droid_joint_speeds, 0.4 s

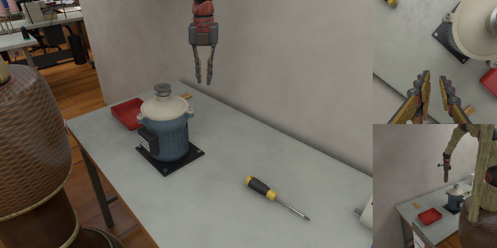R joints 5 31 31 75 0 43 117, 681 -56 253, 0 0 -100, -84 54 0, 19. Torso joints 377. Base. Camera 278 -806 623, 33 76 -55, 90 -43 -5

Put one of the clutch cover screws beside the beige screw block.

[0.29, -0.32, 0.15, 0.36, -0.01, -0.19, 1.13, 0.86, 0.000, 0.000, 0.000, 0.000]
